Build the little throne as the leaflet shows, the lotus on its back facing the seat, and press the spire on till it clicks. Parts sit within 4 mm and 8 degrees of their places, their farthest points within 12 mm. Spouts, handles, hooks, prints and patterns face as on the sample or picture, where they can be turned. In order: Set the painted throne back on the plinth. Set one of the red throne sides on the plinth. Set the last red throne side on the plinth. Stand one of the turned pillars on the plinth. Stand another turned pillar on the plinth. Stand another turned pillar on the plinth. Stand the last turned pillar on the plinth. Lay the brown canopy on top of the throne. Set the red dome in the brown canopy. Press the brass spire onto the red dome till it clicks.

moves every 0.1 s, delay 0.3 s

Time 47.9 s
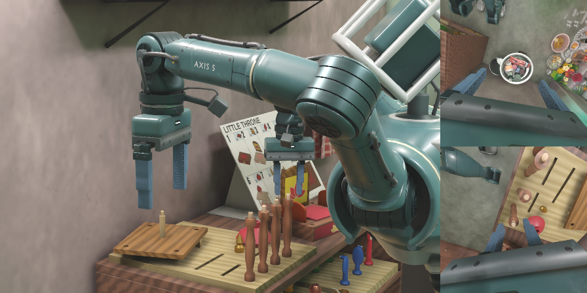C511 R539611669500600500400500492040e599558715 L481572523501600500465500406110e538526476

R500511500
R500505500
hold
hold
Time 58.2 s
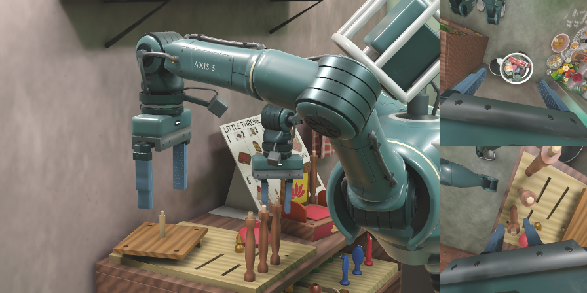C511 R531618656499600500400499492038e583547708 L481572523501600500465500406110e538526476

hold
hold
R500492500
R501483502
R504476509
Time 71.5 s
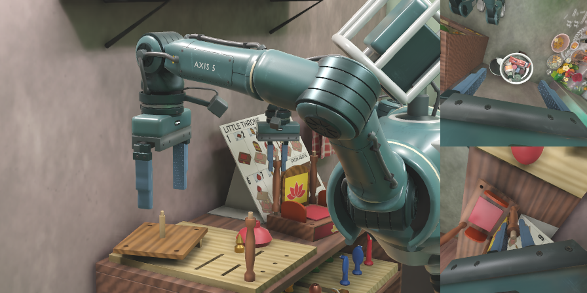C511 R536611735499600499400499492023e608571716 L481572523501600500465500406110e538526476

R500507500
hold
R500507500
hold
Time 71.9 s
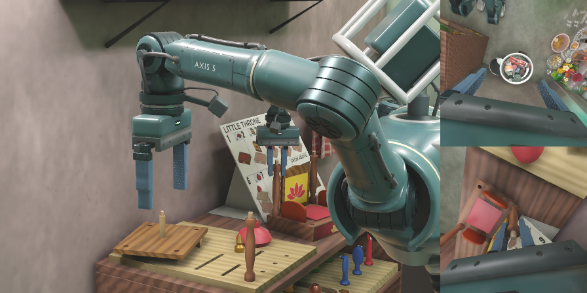C511 R536613735499600500400498492023e609572716 L481572523501600500465500406110e538526476

R500503500
R501500501500500499517
hold
R500499500500500500500
R500499500
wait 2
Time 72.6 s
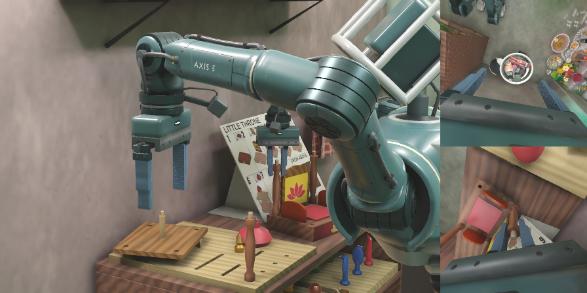C511 R536613735499600499400499492023e609572716 L481572523501600500465500406110e538526476

hold
hold
hold
hold
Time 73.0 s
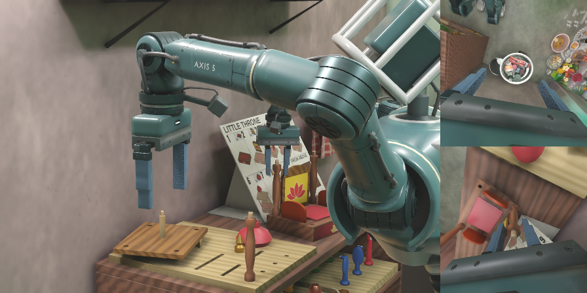C511 R536613735499600499400499492040e609572716 L481572523501600500465500406110e538526476

R500492500
R500482500
R500469498
R498462493
R496468476
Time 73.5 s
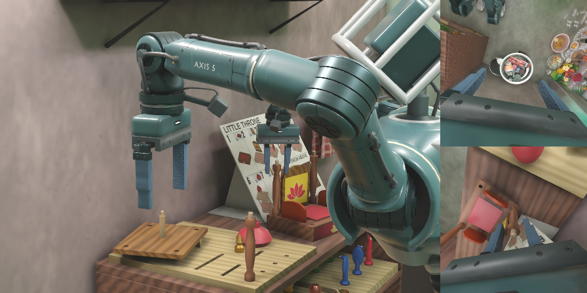C511 R536610735499600499400499492040e608571716 L481572523501600500465500406110e538526476

R493481459
R491491449
R491497448e491494499
R491501447
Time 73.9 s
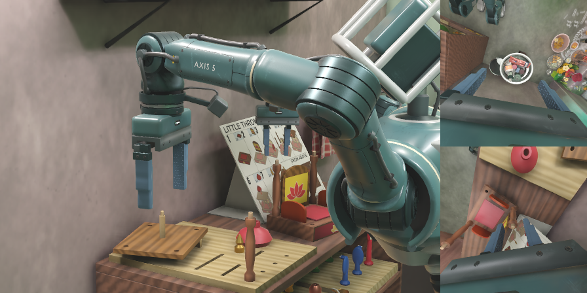C511 R535597726499600499400499492040e605569716 L481572523501600500465500406110e538526476

R491502446
R491502447
R490502447
R490501448
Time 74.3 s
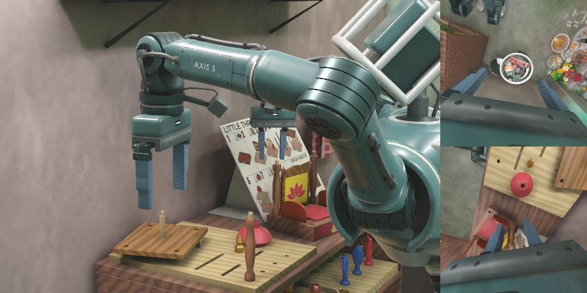C511 R530596704499600500400499492040e601567716 L481572523501600500465500406110e538527477

R491502446
R491502447
R491502447
R490501447e464491487
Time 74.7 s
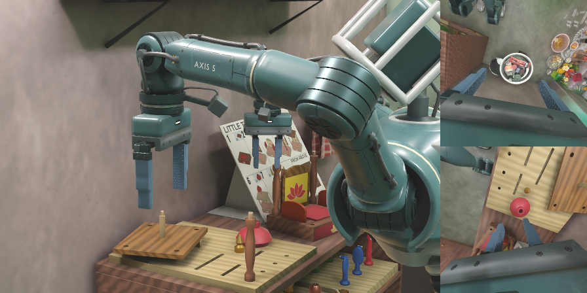C511 R526597681499600500400499492040e590566714 L481572523501600500465500406110e538527477

R490501448e463490484
R491501448e462492481
R491503448e461494477
R491503452e465492476
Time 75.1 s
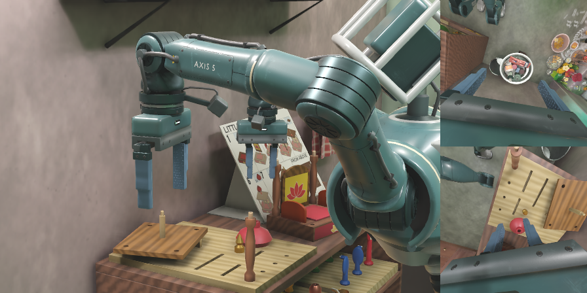C511 R521598659499600500400499492040e574562709 L481572523501600500465500406110e538526476

R492504457e469493476
R494506465e475499480
R495510473e481502484
R497514482
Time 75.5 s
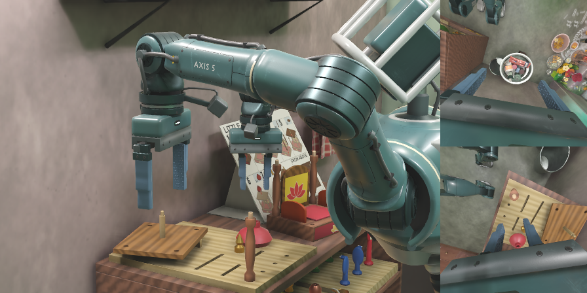C511 R517599638499600500400499492040e559559700 L481572523501600500465500406110e538526476

R498515491
R499510497
hold
hold
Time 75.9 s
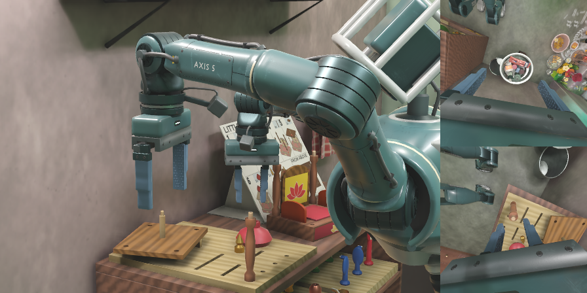C511 R515604630499600500400499492040e553561695 L481572523501600500465500406110e538526476

hold
hold
R501508500501499500500
R501516500
R501523500
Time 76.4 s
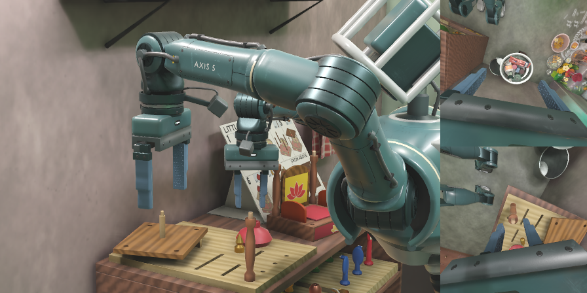C511 R515605630499600500400499492040e553561695 L481572523501600500465500406110e538526476

R500525500
R500524500
R500518500500500500460
R500511500
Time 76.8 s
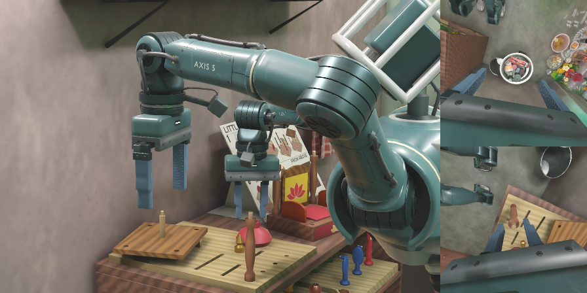C511 R516614630499600501400499492040e553566695 L481572523501600500465500406110e538526476

R500505500
R500501500
hold
hold
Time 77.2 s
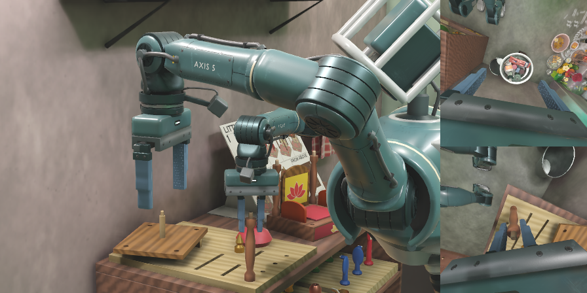C511 R515619630499600501400499492023e552568696 L481572523501600500465500406110e538526476

R500492500
R501483502
R504476509
R509475519
R515480532
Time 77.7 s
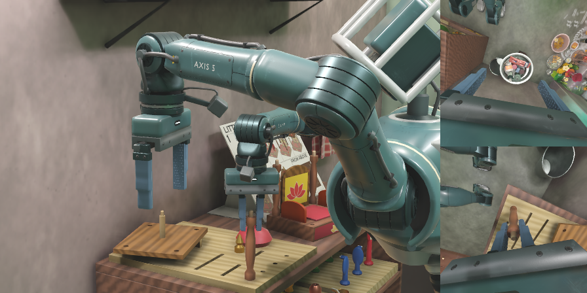C511 R516616630499600501400499492023e553567696 L481572523501600500465500406110e538526476

R520487541
R524492547
R525494549e551500527
R525495550
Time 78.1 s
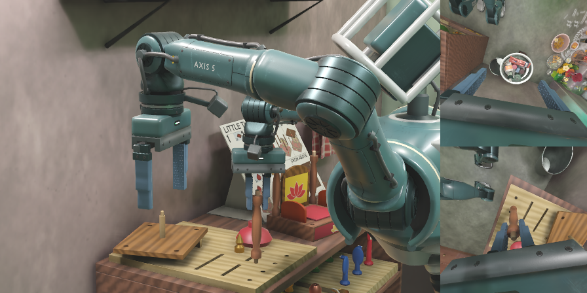C511 R522607642499600500400499491023e564564704 L481572523501600500465500406110e538526476

R525496550
R525496551
R525496551
R525496550
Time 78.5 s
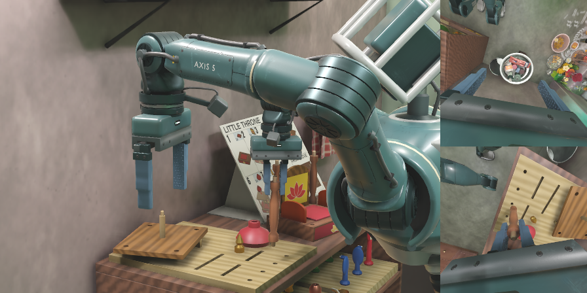C511 R533605663499600500400499491023e587566714 L481572523501600500465500406110e538526476

R525496550
R524496550
R524496550
R523497548
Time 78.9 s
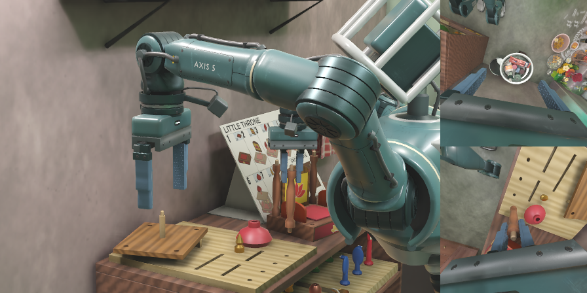C511 R544604684499600500400499491023e609569716 L481572523501600500465500406110e538526476

R522498545
R518501538
R514505529
R509511519
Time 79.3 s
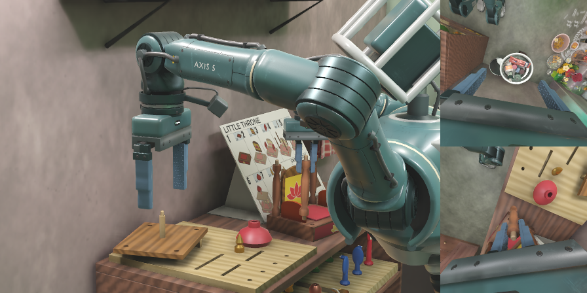C511 R554602704499600500400499492023e625572714 L481572523501600500465500406110e538526476

R505514510
R502510504
R501504501
hold
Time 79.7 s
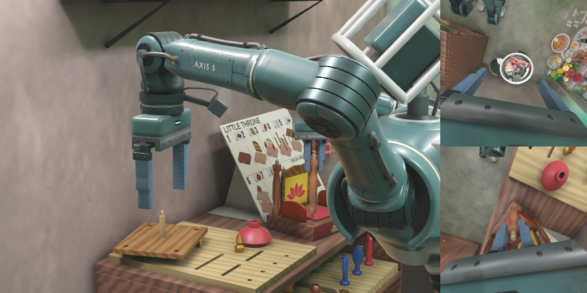C511 R559606713499600500400499492023e631573712 L481572523501600500465500406110e538526476

hold
hold
R499503500
R499506500
R499508500
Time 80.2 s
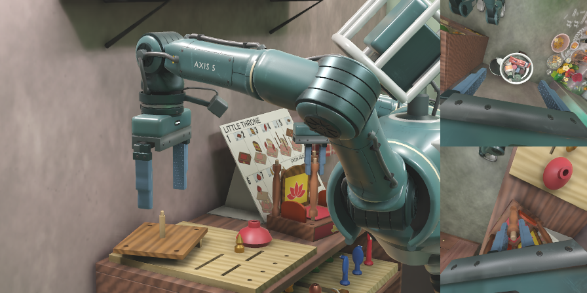C511 R559607714499600500400499491023e632573712 L481572523501600500465500406110e538526476

R500508500
R500509500
R500510500
R500512500
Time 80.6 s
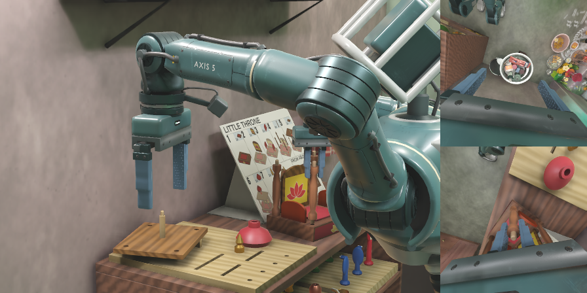C511 R559610714499600500400499491023e632573712 L481572523501600500465500406110e538526476

R500513500
R500510500
hold
hold
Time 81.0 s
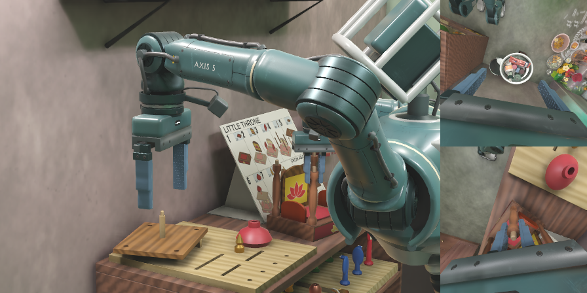C511 R559614714499600501400499492023e633573711 L481572523501600500465500406110e538526476

R500504500
R501501500500500499517
R501500500
R500499500
hold
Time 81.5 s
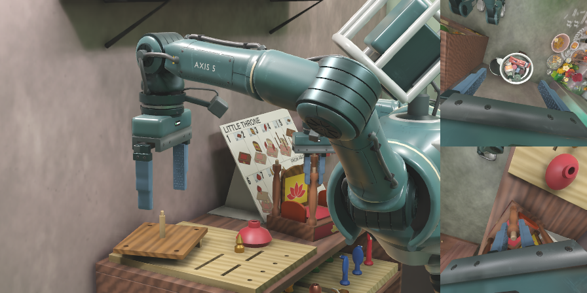C511 R559614714499600501400499492025e633573711 L481572523501600500465500406110e538526476

hold
hold
R500492500
R500482500
R497469499
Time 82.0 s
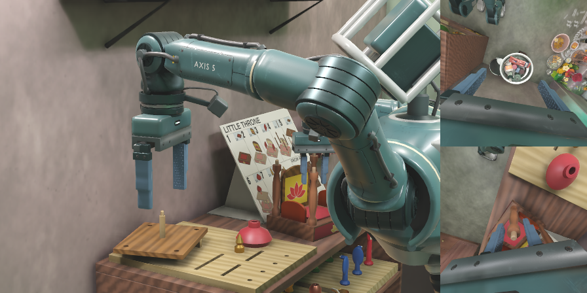C511 R559613714500600501400500492040e633573712 L481572523501600500465500406110e538526476

R492463497500500500496
R477471491500496500500
R462485485500491500500e458492509
R452497481500489500500e452491507
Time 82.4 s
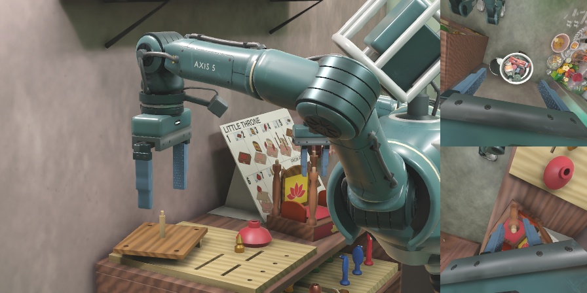C511 R558604714499600501400499492040e629572713 L481572523501600500465500406110e538526476

R451503480500489500500e452492504
R451506480500488500500e452494501
R450507479500488500500
R450507479500489500500
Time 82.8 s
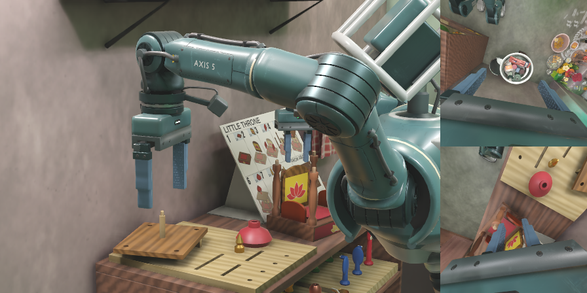C511 R542599707499600501402500480036e610569716 L481572523501600500465500406110e538526476

R450507479500489500500
R450507480500489501500
R451507480500489501500
R451507480500489501500
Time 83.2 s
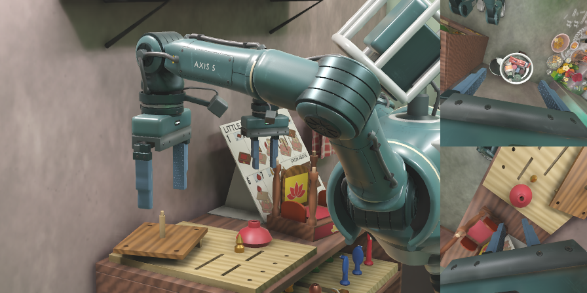C511 R521601699500600501407500464036e588567714 L481572523501600500465500406110e538526476

R450507480500489500500
R450507480500489500500
R451507480500489501500
R452509480500488501500
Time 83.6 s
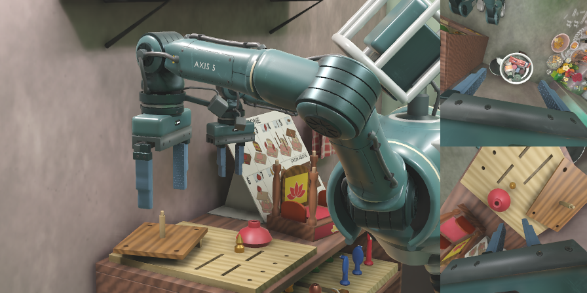C511 R500604691500600500414500449036e568567707 L481572523501600500465500406110e538526476

R455510482500487501500
R461511485500489500500
R470512489500492500500
R476515491500496501500
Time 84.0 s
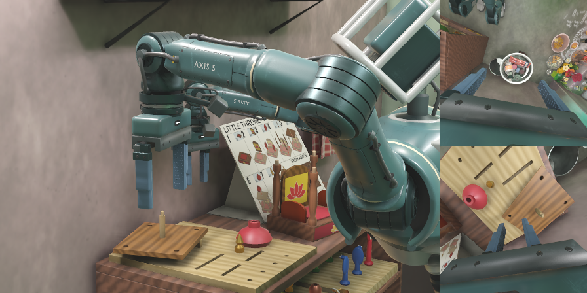C511 R479607683500600500424500435036e550567693 L481572523501600500465500406110e538526476

R480518493
R487519496
R494518498
R498511500
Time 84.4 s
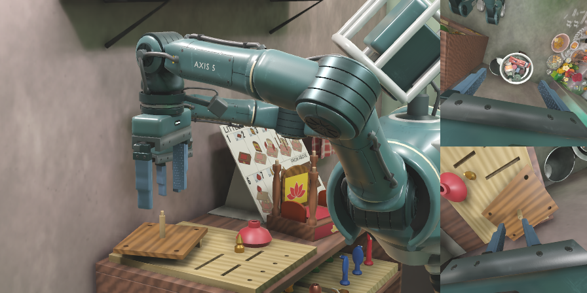C511 R467613678500600500431500428036e540569681 L481572523501600500465500406110e538526476

R500504500
hold
hold
hold
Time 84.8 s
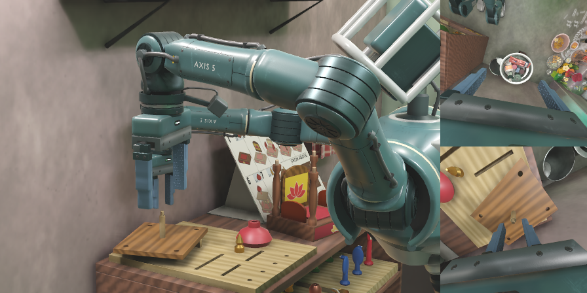C511 R464619677500600500430500428036e539571680 L481572523501600500465500406110e538526476

R500506501
R500513501
R501520501
R500522500
R500524500
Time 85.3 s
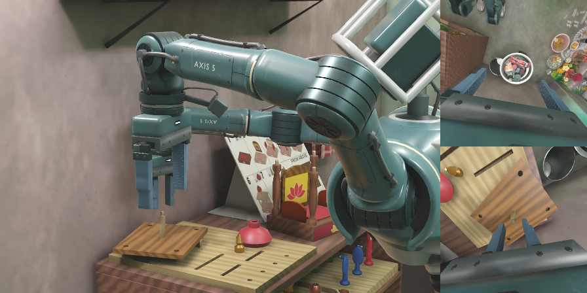C511 R464621677500600500430500428036e539572680 L481572523501600500465500406110e538526476

R499523500
R500520500
R500514500500499500464
R500509500
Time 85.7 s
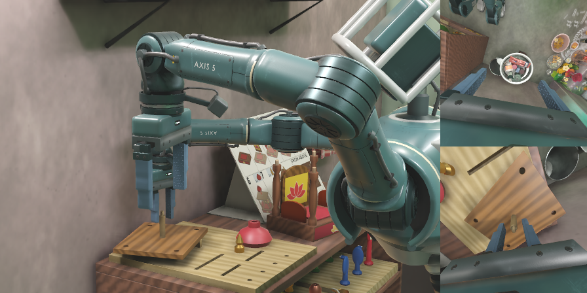C511 R464630677500600500430500428036e540577680 L481572523501600500465500406110e538526476

R500504500500500500500
R500501500
hold
R500500500
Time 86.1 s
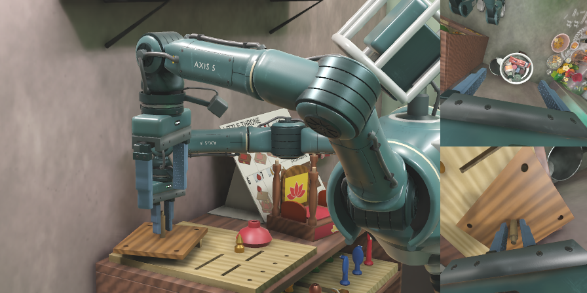C511 R464635677500600500431500428017e540579680 L481572523501600500465500406110e538526476

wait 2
R500498500 L500498500
R500493500e500492501 L500493500e500493500
R500485500e500484501 L500486500e500485499
R500477500e500477500 L500479500e500479500
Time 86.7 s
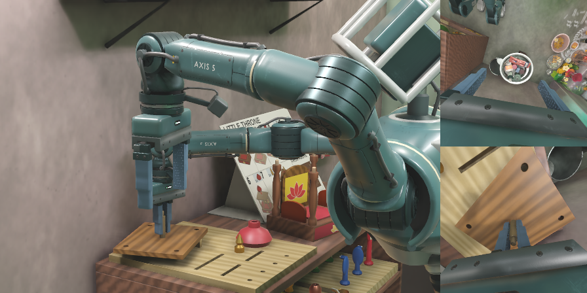C511 R464636677500600500431500428013e540579680 L481572523501600500465500406110e538526476

R500472500e500475501 L500474500e500477501
R500472500e500476501 L500474500e500477501
R500474500e500477501 L501476500e500478500
R500478500e500478500 L501479500e500478500
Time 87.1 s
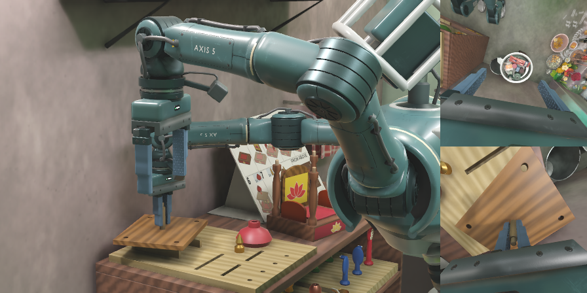C511 R464627677500600500431500428013e540571680 L480563523501600500465500406110e538518477

R500479500e500478500 L500479500e500478500
R500478499e500478500 L500479500e500478500
R500478499e500479500 L500479500e500479500
R500478500e500479500 L500479500e500479500
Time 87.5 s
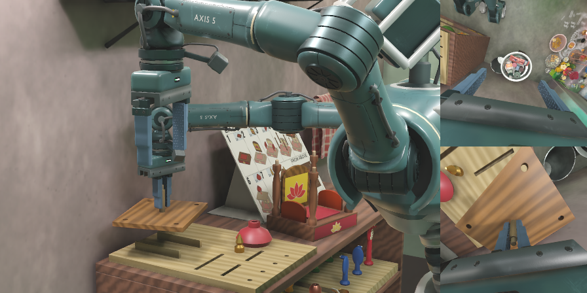C511 R464617677500600500431500428013e540561680 L481553523501600500465500406110e539509477

R500479500e500479501 L500480500e500479500
R500481500e500480500 L500482500e500480499
R500487500e500484500 L500488499e499484498
R500494500 L500495499
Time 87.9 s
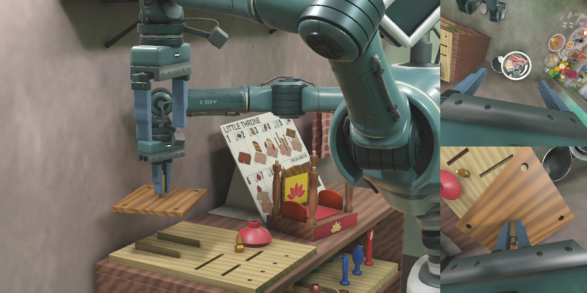C511 R464608677500600500431500428013e540552680 L480544523501600500465500406110e539500477

hold
hold
hold
hold
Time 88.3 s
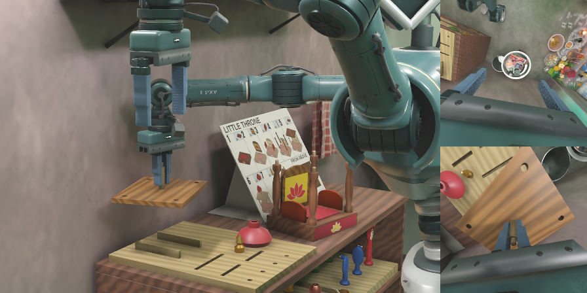C511 R464605677500600500431500428013e540548680 L480542523501600500465500406110e538496476

R507496496
R515494491
R527490485
R536487480
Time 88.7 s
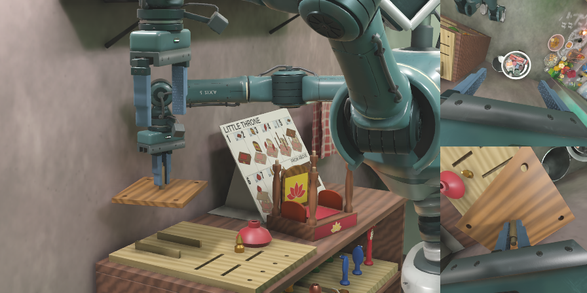C511 R465605677500600500431500428013e540548681 L480542523501600500465500406110e538496476

R544485481
R549485485
R551485494499501499500
R551486504499503499500
